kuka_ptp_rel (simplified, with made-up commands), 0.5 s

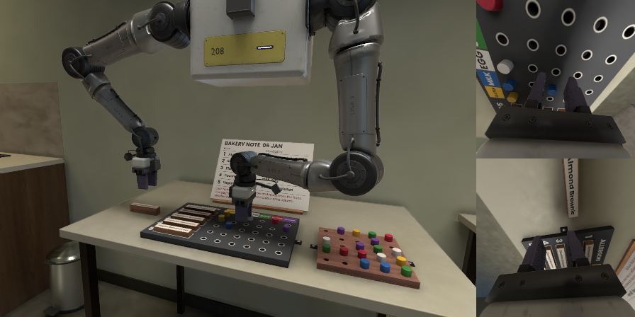R joints 0 82 -103 125 -18 -44 13, -30 -405 118, 0 0 -100, -100 -4 0, 39. L joints 5 12 -109 104 1 -91 20, -40 -28 56, 0 0 -100, 100 3 0, 34. Torso joints 634. Camera 698 223 372, -92 -34 -16, -35 94 2

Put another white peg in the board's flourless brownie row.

R: PTP_REL {A1 0.00, A2 -0.01, A3 0.00, A4 -0.06, A5 0.00, A6 0.04, A7 0.01}
L: PTP_REL {A1 1.87, A2 16.53, A3 -4.53, A4 10.83, A5 -5.46, A6 5.15, A7 2.23}
